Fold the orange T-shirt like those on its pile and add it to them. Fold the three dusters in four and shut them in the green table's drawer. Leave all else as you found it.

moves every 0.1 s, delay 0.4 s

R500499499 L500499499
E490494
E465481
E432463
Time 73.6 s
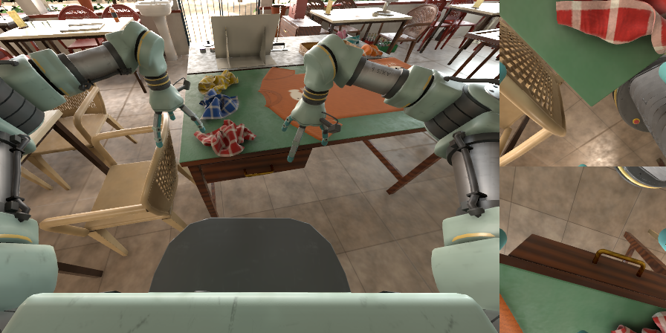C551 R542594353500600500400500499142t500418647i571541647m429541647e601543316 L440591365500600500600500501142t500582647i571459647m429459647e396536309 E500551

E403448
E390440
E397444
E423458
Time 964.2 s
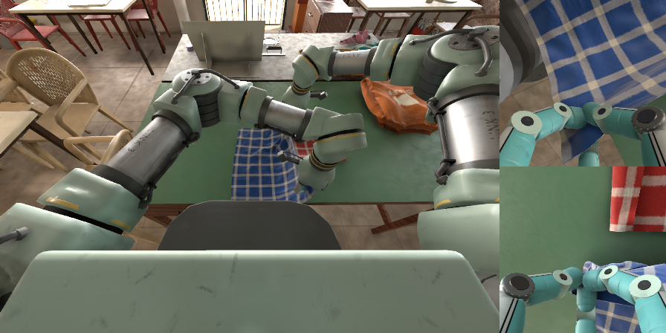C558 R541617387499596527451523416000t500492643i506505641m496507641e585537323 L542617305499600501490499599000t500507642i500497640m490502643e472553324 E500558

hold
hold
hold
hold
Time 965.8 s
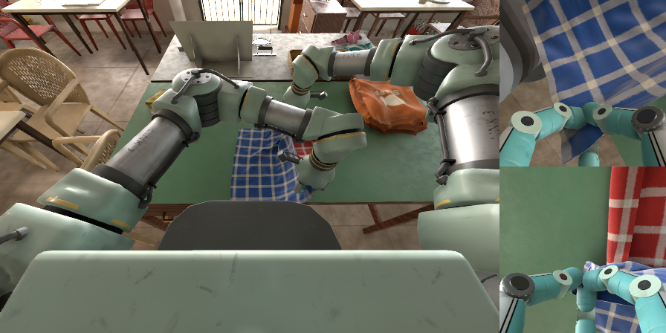C558 R541617387499596528451524416000t500492643i506505641m496507641e588537323 L542617305500600501490499599000t500507642i500497640m490502643e476553324 E500558

R479504498501500496500 L474500496499500493500
R478505498502500496500 L473501496499500493500
R479505499502501496500 L473501497500500494500
R478506499502501496500 L473501497500500494500
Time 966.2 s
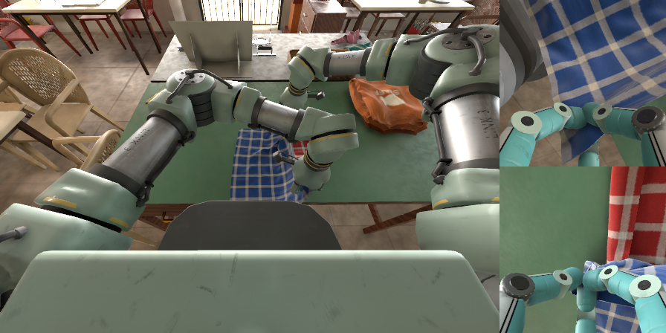C558 R538618387501596528452525416000t500492643i506505641m496507641e586537324 L539617305502600501490499599000t500507642i500497640m490502643e472554325 E500558

R478505499502501496500 L473502498500500494500
R478506499503501496500 L473503497500500493500
R478505499503501496500 L473504498500500493500
R479506499503501495500 L473505498500501494500
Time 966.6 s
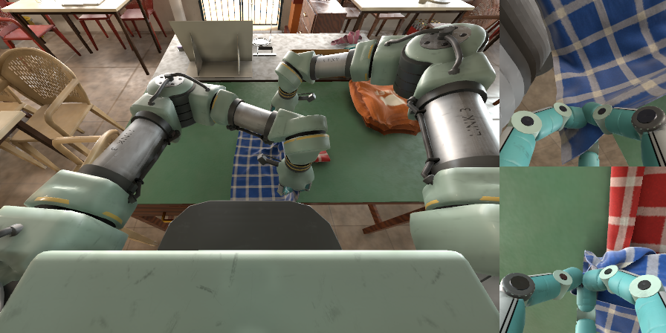C558 R532619386505595529453528417000t500492644i506505641m496507641e580537326 L531617304510600500489501599000t500507642i500497640m490502643e461557327 E500558

R479506499 L473506498500501494500
R479506499502500496500 L473507498500500494500
R479506499502501496500 L474508497500500494500
R480507499503501496500 L475508498500500494500
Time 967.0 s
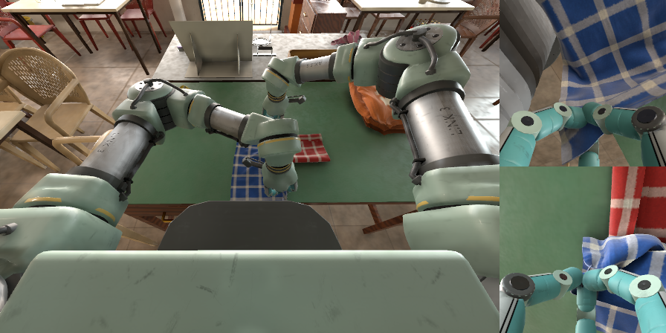C558 R526622386510594532453532418000t500491644i506505641m496507641e572538328 L523619304517599500489501599000t500507642i500497640m490502643e449560328 E500558

R480508499503501495500 L476509498500500494500
R480510499503501495500 L476510498500500494500
R481511499502501495500 L477512498500501494500
R481511499502501496500 L477514497500501495500
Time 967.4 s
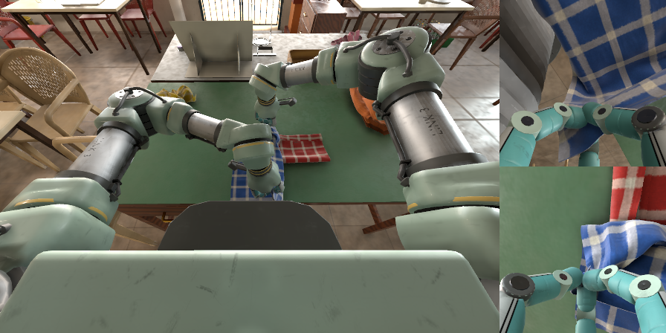C558 R519624386514593533455536418000t500491644i506505641m496507641e564539329 L515621304523597501489502599000t500507642i500497640m490502643e437564326 E500558

R482511500502501496500 L478515498500501495500
R482512500502501496500 L478516497500500495500
R483513500502501495500 L479516498500500495500
R484513499502501495500 L479517497500500495500
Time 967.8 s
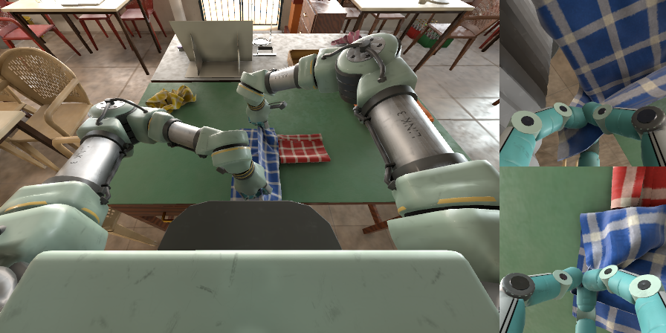C558 R513628386519592535456540420000t500491644i506505641m496506641e556542329 L508625304530595500490503599000t500508642i500498640m490502643e425569323 E500558

R484513499502501496500 L480517497500500495500
R485514499502500497500 L481518497501500495500
R486514500502500497500 L482518498501500496500
R488514499502500498500 L483518498500501496500
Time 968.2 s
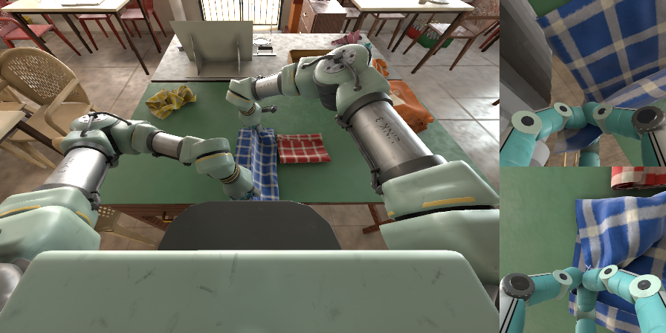C558 R507632386524590536457543421000t500491644i506505641m496506641e547546329 L501630304535594500490503599000t500508642i500498640m490503643e414574317 E500558

R490511500502501498500 L486516498500501497500
R493509499e487518496 L489513498
R496505500e492516497 L493508498
hold
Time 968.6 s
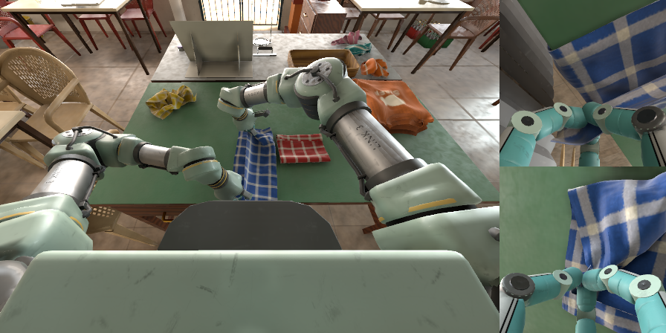C558 R502637386528588538459546421000t500491644i506505641m496506641e539551328 L495636304540592501490503599000t500508642i500498640m490503643e404579310 E500558

R501500500501500500500
hold
hold
hold
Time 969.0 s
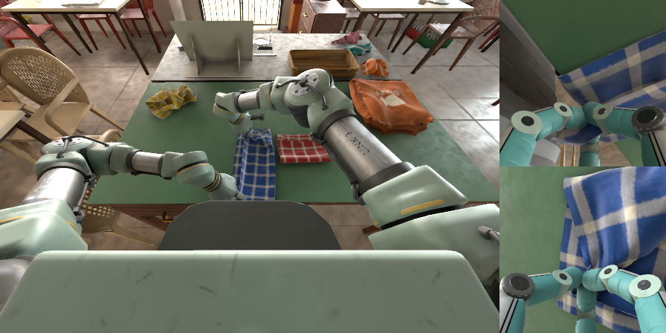C558 R500640386529588538459548422000t500491644i506505641m496506641e534555327 L492640304542591501490504599000t500508642i500498640m490503643e398582305 E500558

R502498500500500501500 L501499498500500501500
R502497500500500502500t500523484i476485479m522483479 L501500499500500503500t500481487i479514481m531510476
R502496501500500503500t500521486i479486482m520484482 L500500500500500505500t500483489i482513483m529508479
R502496502499499505500t500520487i480487484m519485484 L500499502500500507500t500484490i483512485m527509481
R502496502499499506500t500514492i486490490m513489490 L499499502500500508500t500489494i489508491m521505487
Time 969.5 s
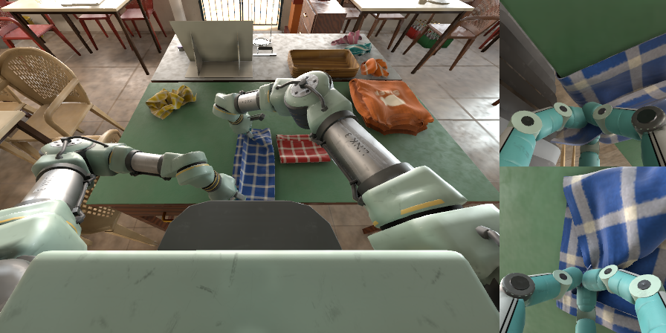C558 R499640386529587539459548422000t500491644i506505641m496506641e534556327 L491640304542591501490504599000t500508642i500498640m490503643e397582305 E500558

R502496503498499506500t500500499i500498500m499497500 L498499502500500508500t500502500i504500501m506495498
R502496503499499506500t500490503i510505505m488503505 L497499502500500509500t500510504i515493506m495488503
R501496503499499506500t500489502i511506505m486504505 L497500502500500509500t500512504i517493506m494487503
R501498502499499507500t500487502i514508504m483506505 L497499502500501510500t500514504i519491506m492486503
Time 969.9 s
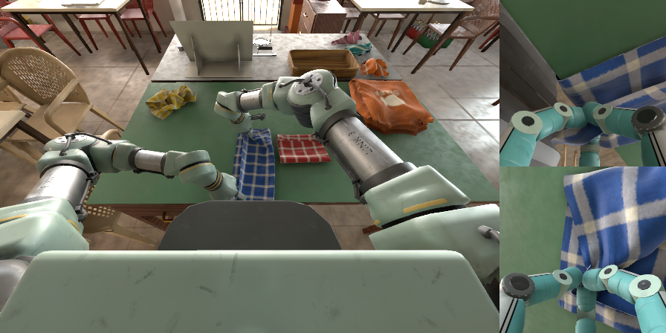C558 R499639386525589538458545421000t500491644i506505642m496506641e537556327 L491640304536593501489503599000t500508643i500498640m490503643e400580308 E500558

R501498501498499507500t500494501i507504502m492503502 L497499502500501511500t500507501i509496502m494494501
R499499501498499508500t500497500i504502500m496502500 L496498502500500512500i504498501m496498501e521484516
R498499502499499508500t500499500i502501500m499501500 L495498501500500514500t500501500i501499500
R496499503499499509500 L494498501500500515500
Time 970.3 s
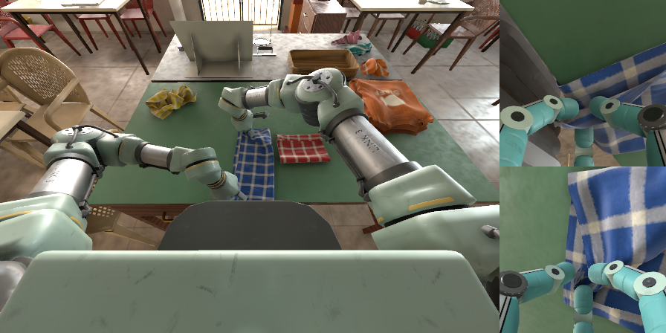C558 R499639387519591537456542420018t500482646i514509646m486509646e540555328 L489641305528596500489503599017t500518646i513492645m485492646e403578311 E500558

R495499503499498509500t500498500m498501500 L494499500500500516500t500501500m499500500
R494499504499498509500 L493499500500500515500
R492499504499499508500m499501500 L492499500500500514500
R490499505500499506500 L491499500500500510500
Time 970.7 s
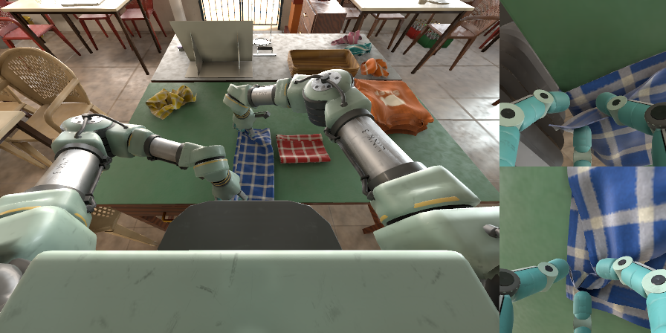C558 R498639388511593535454536419031t500477647i520512647m480511647e544556328 L487641306515599500489502599030t500523647i520489647m480488647e410574316 E500558

R488499507 L490499500
R486499508 L488499499
R484499509 L486499499
R483499509 L486499499
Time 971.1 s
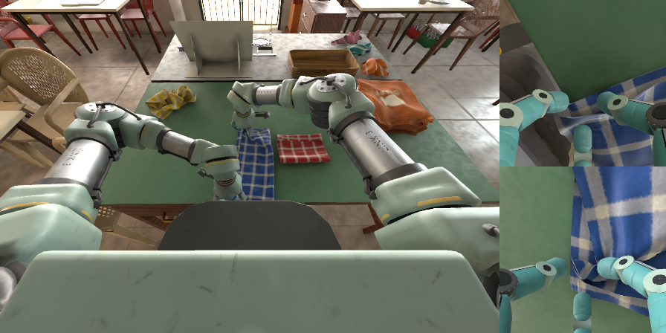C558 R495639390501594534452530418033t500475647i521512647m478512647e546558328 L484641306498600500489500599031t500524647i520488647m480488647e418569320 E500558

R483498509 L486499499
R484498507 L487499499
R486497505 L487498499t500501500i501499500m499499500
R488492502 L488494500
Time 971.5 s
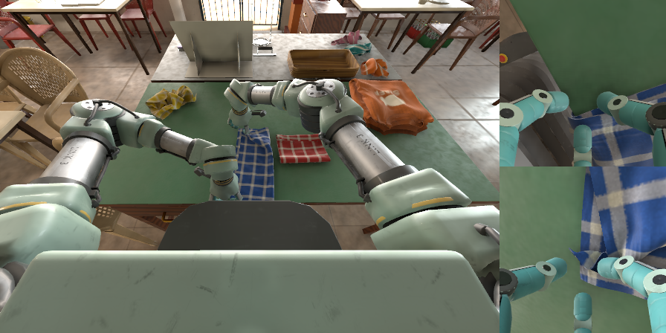C558 R491640393499594534452530418033t500475647i521512647m478513647e541560328 L480641306495600500489500599031t500524647i521488647m480488647e417568321 E500558

R490485499t500499500i501501500m499500500 L488487501t500502500i502499500m498499500
R492473496 L489476501
R493464495 L490467502
R496462494 L492466501
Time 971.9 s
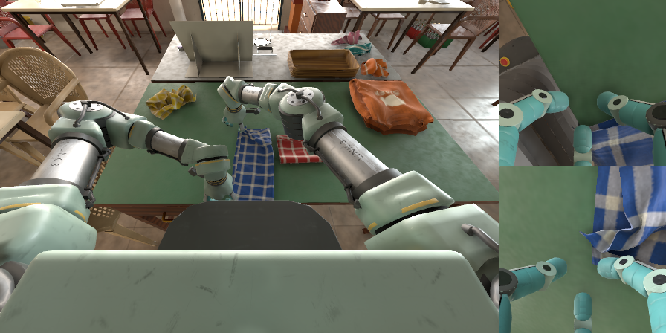C558 R485639396499594534452530418033t500475647i521512647m478513647e531563325 L476641306495600500489500599032t500524647i521488647m479488647e412567319 E500558

R497467494 L494470501
R499478495 L496481500
L498489500
hold
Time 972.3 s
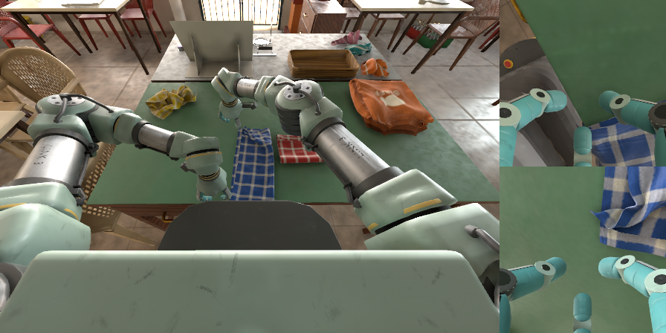C558 R482631396499594534452530418035t500474647i522513647m478513647e529559324 L472633307495600500489500599035t500526647i522487647m478487647e408562318 E500558

hold
R502498498 L501499499
hold
hold
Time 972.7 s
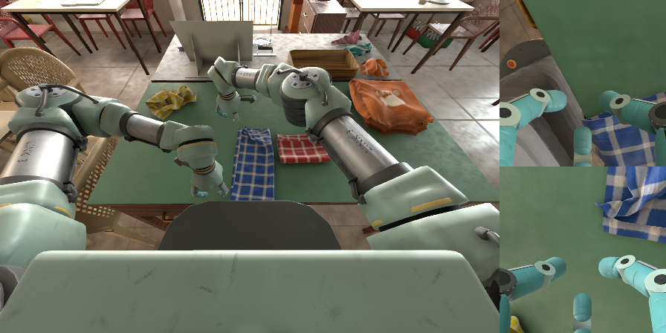C558 R481625395499594534452530418035t500474647i522513647m478513647e530554326 L470627308495600500489500599036t500526647i522487647m478487647e405557317 E500558

hold
R502498497
hold
R502497498
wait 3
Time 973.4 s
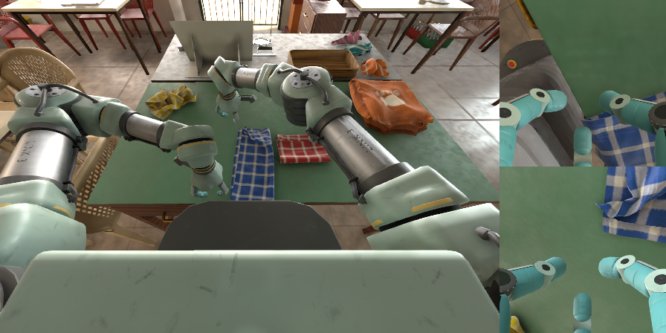C558 R481625395499594534452530418035t500474647i522513647m478513647e531553326 L470627307495600500489500599036t500526647i522487647m478487647e405557317 E500558

hold
R504499497 B500501501
R506499497500501500500 B500502502
R510499498 B501503504
R513498498500502500500 B501504506
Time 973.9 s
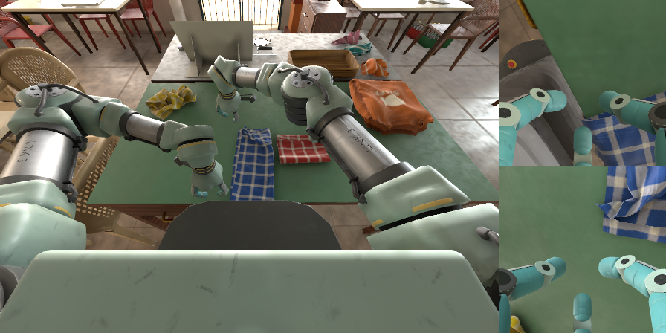C558 R481624395499594534452530418035t500474647i522513647m478513647e531553326 L470627307495600500489500599036t500526647i522487647m478487647e405557317 E500558

R518498498 B501505508
R522498497500502500500 B502506509
R525498496500503500500 B502507511
R529498497500503500500 B502508513
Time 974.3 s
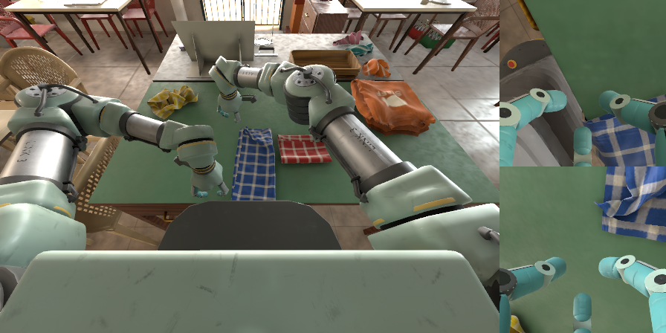C558 R483624395500594534451530418035t500474647i522513647m478513647e532553326 L470627308495600500489500599036t500526647i522487647m478487647e405557317 E500558

R532499497500504500500 B502508514
R535498496500504500500 B503509515
R538499495500504500500 B503511517
R541498494500504500500 B503512518
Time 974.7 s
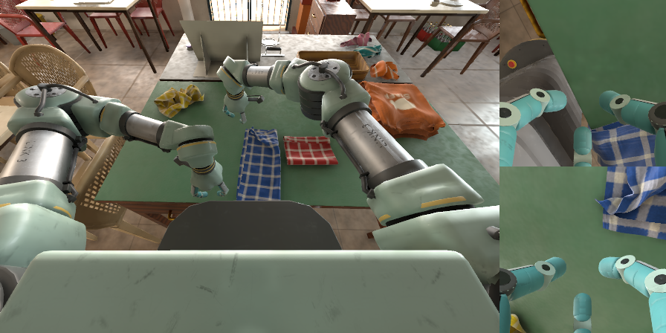C558 R489624394501594534449530419035t500474647i522513647m478513647e540551328 L470627307495600500489500599036t500526647i522487647m478487647e406557317 E500558

R543498493500505500500 B503512519
R546498492500505500500 B503513520
R549499491500506500500 B503514522
R551499491500506500500 B504514522
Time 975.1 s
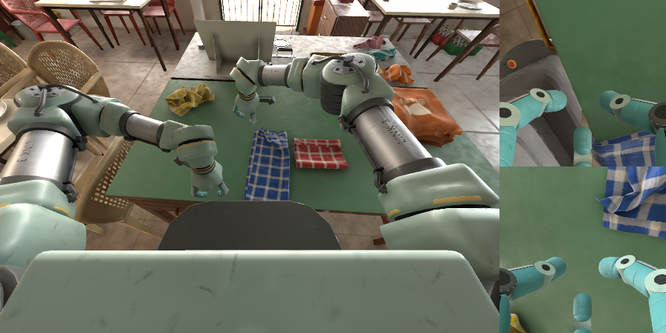C558 R501625394502594534445530422035t500474647i522513647m478513647e551549329 L470627307495600500489500599036t500526647i522487647m478487647e406557318 E500558

R552498489500506500500 B504514523
R554498489500506500500 B504515524
R555499487499506500500 B504516524
R555499485499506500500 B504516524
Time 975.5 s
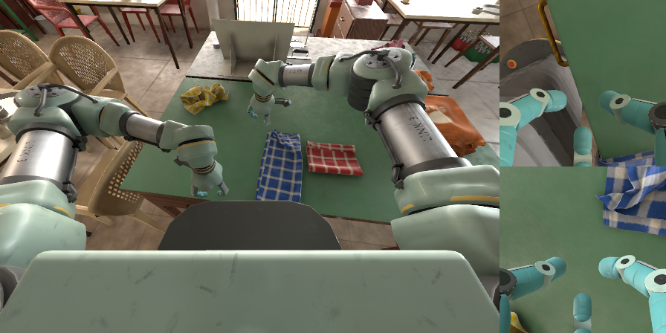C558 R516624392504594534441530425035t500474647i522513647m478513647e565547329 L470627307495600500489500599036t500526647i522487647m478487647e406557318 E500558

R555499485500506500500 B504516525
R556498483500507500500 B504516526
R556498483500507500500 B504516525
R556499482500507500500 B504516525
